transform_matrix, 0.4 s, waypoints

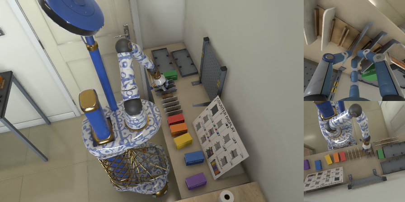R 344 282 872, 32 -2 -95, 6 100 0, 17, tips 0 -16 147, 15 9 146, -14 8 147. Base. Camera 7 -838 2217, 12 60 -79, 95 -29 -8
matrix: -0.944 0.062 0.324 0.344 0.061 0.998 -0.016 0.282 -0.324 0.004 -0.946 0.872; gripper: 0.017; thumb: 0.000 -0.016 0.147; index: 0.015 0.009 0.146; middle: -0.014 0.008 0.147
base: 0.000 0.000 0.000

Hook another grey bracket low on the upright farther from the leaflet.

matrix: -0.947 0.064 0.315 0.348 0.064 0.998 -0.012 0.279 -0.315 0.009 -0.949 0.838
